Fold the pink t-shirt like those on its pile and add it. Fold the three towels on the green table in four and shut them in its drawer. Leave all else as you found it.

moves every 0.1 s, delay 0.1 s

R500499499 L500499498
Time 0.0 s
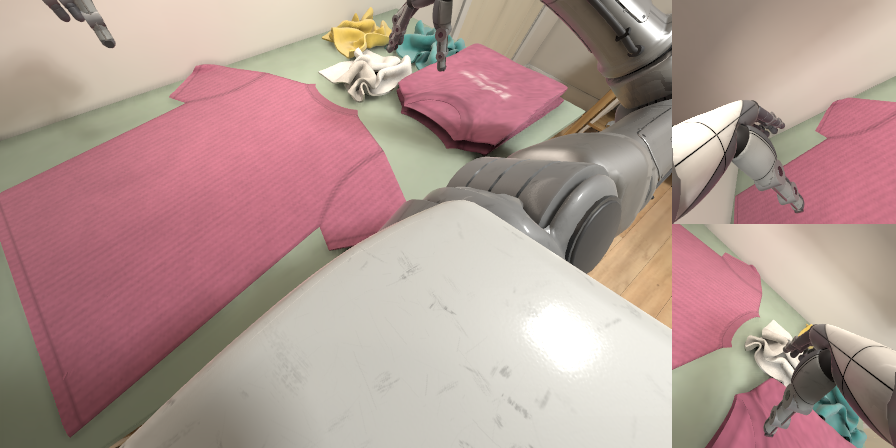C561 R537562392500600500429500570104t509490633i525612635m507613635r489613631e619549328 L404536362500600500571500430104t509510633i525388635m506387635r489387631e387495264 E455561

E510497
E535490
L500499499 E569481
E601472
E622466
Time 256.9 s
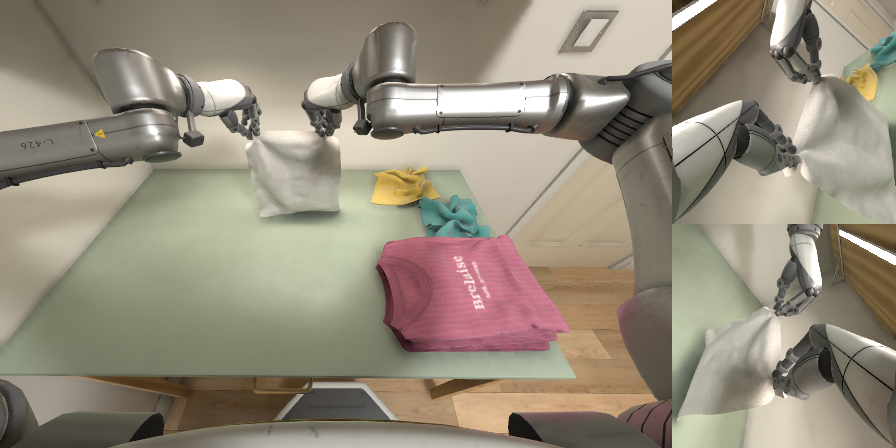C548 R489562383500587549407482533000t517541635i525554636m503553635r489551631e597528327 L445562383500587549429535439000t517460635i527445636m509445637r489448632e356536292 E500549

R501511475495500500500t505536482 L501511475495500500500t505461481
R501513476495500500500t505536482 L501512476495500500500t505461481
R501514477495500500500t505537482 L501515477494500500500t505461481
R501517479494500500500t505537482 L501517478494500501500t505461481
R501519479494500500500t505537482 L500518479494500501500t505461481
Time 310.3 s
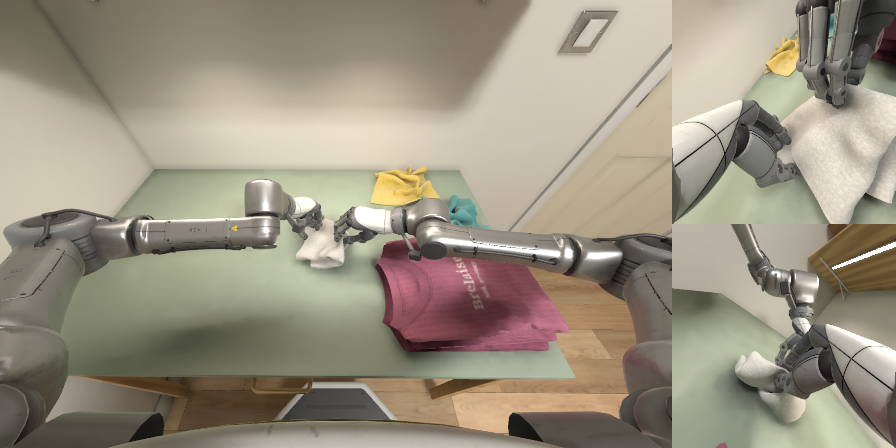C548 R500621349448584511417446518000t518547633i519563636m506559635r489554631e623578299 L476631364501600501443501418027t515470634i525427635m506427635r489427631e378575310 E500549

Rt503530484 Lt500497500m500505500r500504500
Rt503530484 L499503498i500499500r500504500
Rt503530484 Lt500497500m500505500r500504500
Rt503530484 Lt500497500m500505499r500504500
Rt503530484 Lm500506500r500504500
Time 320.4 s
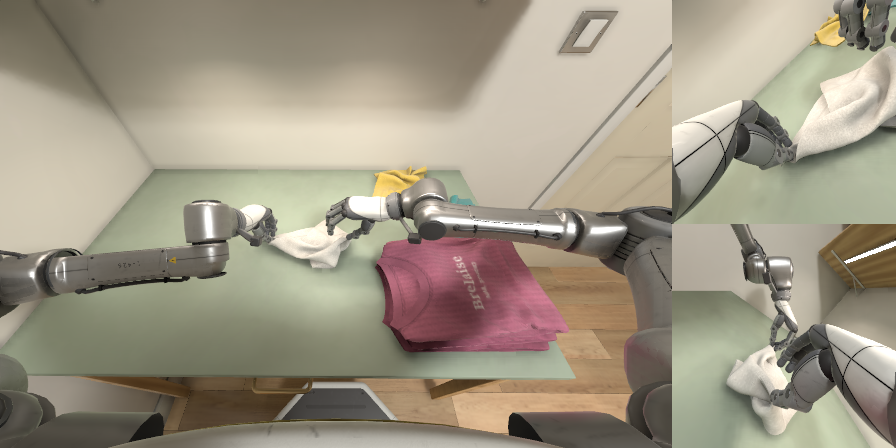C548 R498615351459591506410458511036t514524634i525577635m506577635r489577631e619564309 L446626354502600507474507404000t518451634i525433634m507438636r489441631e358573288 E500549

R489496521499489492500 Lt504467482
R488497522499490493500 Lt504467482
R489497519499493494500 Lt504467482
R492498514500496496500 Lt504467482
R497499507500498498500 Lt504467482
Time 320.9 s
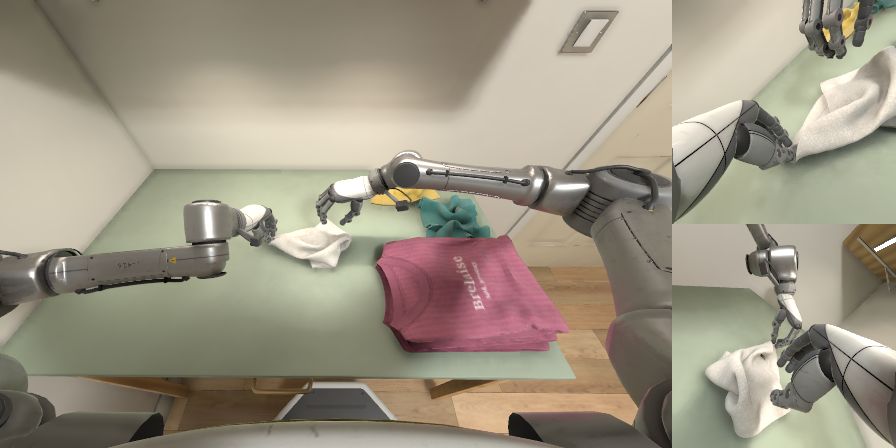C549 R494614361468595499405468498036t514524634i525577635m506577635r489577631e608559319 L446626354502600507474507404000t518451634i525433634m507438636r489441631e358573287 E500549

Lt504467482
Lt504467482
Lt504467482
Lt504467482
R500499499 Lt504467482
R501499499 Lt504467482
Lt504467482
Lt504467482
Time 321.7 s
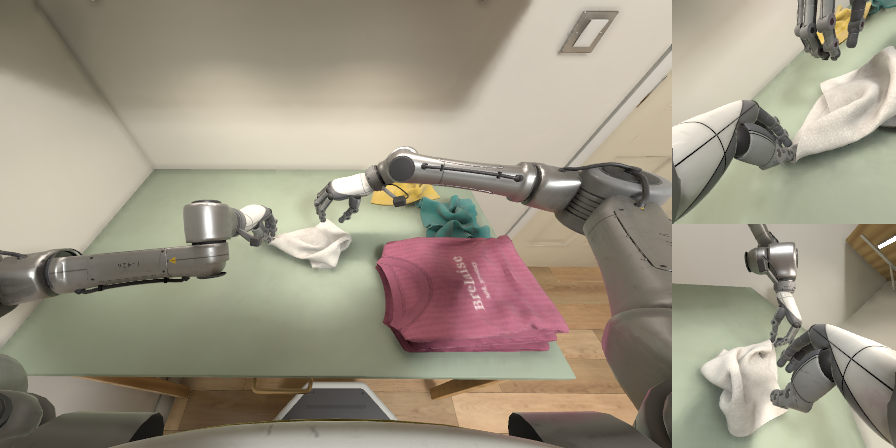C549 R493614362469595498405469497036t514524634i525577635m506577635r489577631e606559320 L446626354502600507474507404000t518451634i525433634m507438636r489441631e358573287 E500549

Lt504467482
Lt504467482
Lt504467482
R500501502500501498500 Lt504467482
R498503506500504497500 Lt504467482
R496505509500507495500 Lt504467482
R494508511500509493500e486487511 Lt504467482
R494511513500510491500 Lt504467482
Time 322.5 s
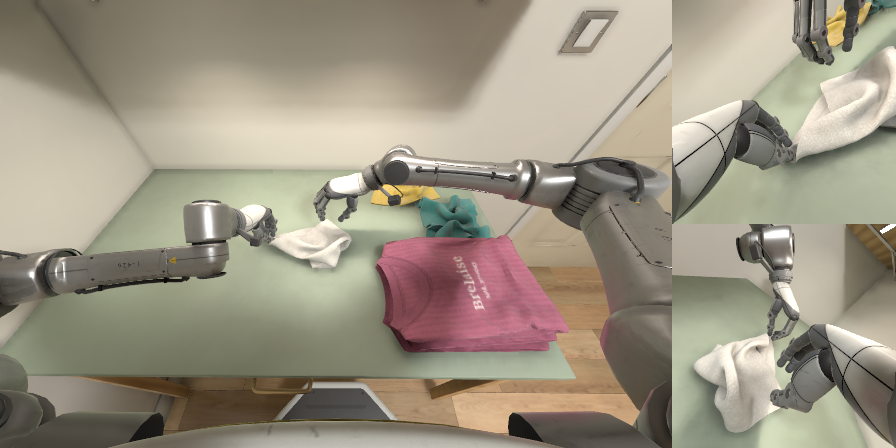C549 R492617366476597500403476506036t514524634i525577635m506577635r489577631e602556323 L446626354502600507474507404000t518451634i525433634m507438636r489441631e358573288 E500549

R494514512500512490500 Lt504467482
R495516508500512490500 Lt504467482
R496517504500512490500 Lt504467482
R497518501499509491500 Lt504467482
R498519499499506493500 Lt504467482
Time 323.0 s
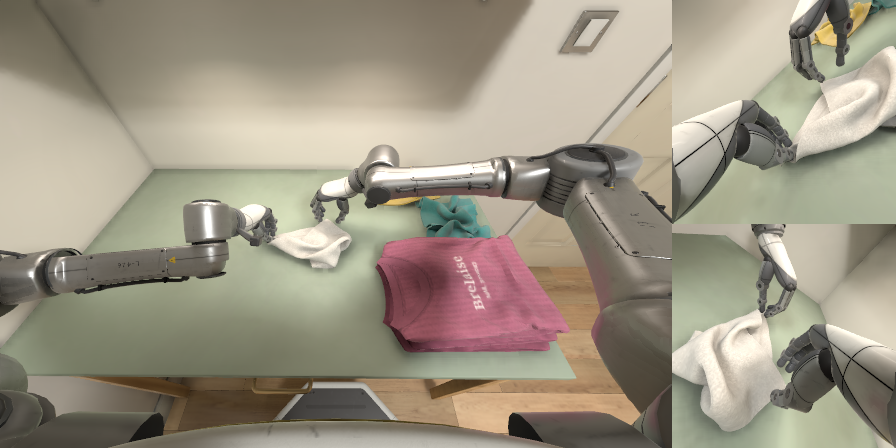C549 R490624370493600501403493524036t514524634i525577635m506577635r489577631e596554327 L446626354502600507474507404000t518451634i525433634m507438636r489441631e358573287 E500549

R499516499499504494500 Lt504467482
R500512499500503496500 Lt504467482
R501507498 Lt504467482
R501503498500500499500 Lt504467482
Lt504467482
